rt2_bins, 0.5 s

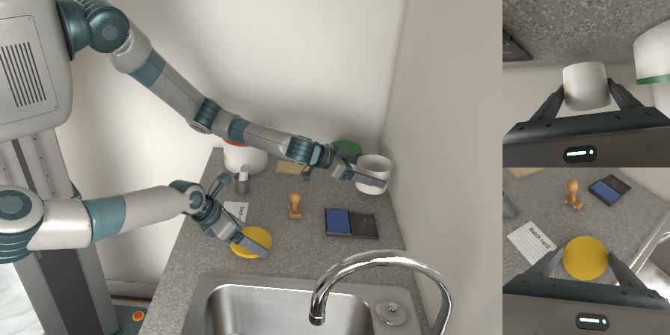R 433 400 36, 9 64 -77, 99 -14 0, 110. L 479 845 78, 46 79 -41, -86 50 0, 99. Camera 1052 -80 748, -67 52 -53, 62 78 -1

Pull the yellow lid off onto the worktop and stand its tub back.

0 128 128 118 128 128 128 56 129 130 111 128 128 128 77
